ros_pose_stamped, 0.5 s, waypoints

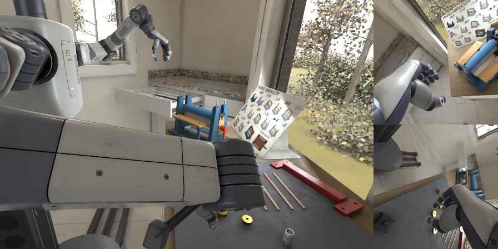R 431 -429 942, 38 11 -92, -27 96 1, 14, tips 14 26 125, 15 67 126, 7 44 74, -10 41 66, -22 39 59. L 471 350 1219, 0 0 -100, -98 -20 0, 42, tips 15 -18 125, 21 -75 125, 4 -76 125, -12 -76 122, -27 -78 109. Base. Camera 292 -714 1258, 28 89 -35, 96 -28 4
right_pose: {position: {x: 0.4306, y: -0.4286, z: 0.9415}, orientation: {x: -0.134, y: 0.970, z: 0.030, w: 0.200}}
right_gripper: {position: 0.0141}
right_thumb: {thumb_x: 0.0144, thumb_y: 0.0260, thumb_z: 0.1247}
right_index: {index_x: 0.0151, index_y: 0.0666, index_z: 0.1259}
right_middle: {middle_x: 0.0066, middle_y: 0.0437, middle_z: 0.0740}
right_ring: {ring_x: -0.0102, ring_y: 0.0407, ring_z: 0.0655}
right_little: {little_x: -0.0215, little_y: 0.0387, little_z: 0.0592}
left_pose: {position: {x: 0.4713, y: 0.3501, z: 1.2193}, orientation: {x: -0.775, y: 0.632, z: 0.002, w: 0.000}}
left_gripper: {position: 0.0421}
left_thumb: {thumb_x: 0.0152, thumb_y: -0.0184, thumb_z: 0.1246}
left_index: {index_x: 0.0211, index_y: -0.0752, index_z: 0.1252}
left_middle: {middle_x: 0.0042, middle_y: -0.0758, middle_z: 0.1253}
left_ring: {ring_x: -0.0124, ring_y: -0.0759, ring_z: 0.1217}
left_little: {little_x: -0.0274, little_y: -0.0780, little_z: 0.1088}
base: {forward: 0.0000, left: 0.0000, turn_left: 0.000}

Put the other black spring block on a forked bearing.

right_pose: {position: {x: 0.3942, y: -0.4970, z: 0.9130}, orientation: {x: -0.118, y: 0.973, z: 0.024, w: 0.199}}
right_gripper: {position: 0.0139}
right_thumb: {thumb_x: 0.0145, thumb_y: 0.0259, thumb_z: 0.1246}
right_index: {index_x: 0.0150, index_y: 0.0668, index_z: 0.1259}
right_middle: {middle_x: 0.0057, middle_y: 0.0434, middle_z: 0.0736}
right_ring: {ring_x: -0.0102, ring_y: 0.0408, ring_z: 0.0654}
right_little: {little_x: -0.0213, little_y: 0.0387, little_z: 0.0591}
left_gripper: {position: 0.0423}
left_thumb: {thumb_x: 0.0156, thumb_y: -0.0176, thumb_z: 0.1242}
left_index: {index_x: 0.0208, index_y: -0.0746, index_z: 0.1258}
left_ring: {ring_x: -0.0124, ring_y: -0.0757, ring_z: 0.1217}
base: {forward: 0.0000, left: 0.0001, turn_left: 0.000}
